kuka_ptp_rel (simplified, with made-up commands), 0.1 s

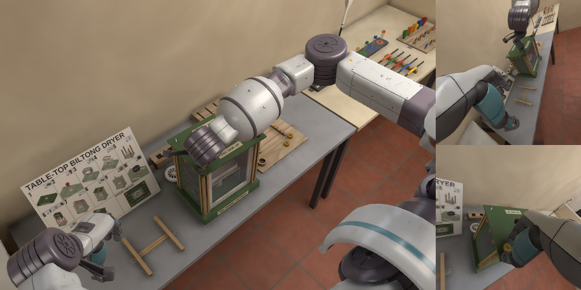R joints 96 8 -99 99 60 -109 134, 604 123 301, 0 -1 -100, 71 -71 0, 12, tips 21 34 153, 24 79 155, 9 56 87. L joints 55 105 -50 114 122 -54 -41, 457 520 439, 0 0 -100, -70 71 0, 77, tips 21 -9 154, 30 -106 155, 6 -107 154. Torso joints 563. Base. Camera 11 572 1241, 50 -43 -75, -65 -76 0

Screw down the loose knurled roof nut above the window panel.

R: GRIP(16.1)
R: SET_thumb({thumb_x -4.6, thumb_y 0.7, thumb_z 0.1})
R: SET_index({index_x 4.7, index_y -0.7, index_z 0.2})
